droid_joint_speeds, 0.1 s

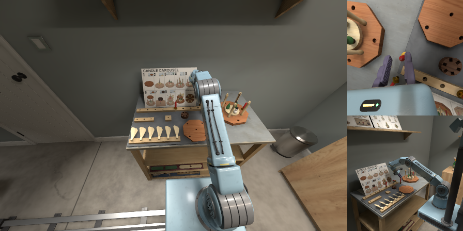R joints -5 58 -11 58 -52 119 -73, 628 -65 114, -54 -31 -78, -50 87 0, 29. Torso joints 494. Base. Camera 19 181 661, 68 -3 -73, -5 -100 0

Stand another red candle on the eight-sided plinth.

[0.01, 0.10, 0.03, 0.09, 0.16, -0.34, 0.33, 0.59, 0.000, 0.000, 0.000, 0.00]
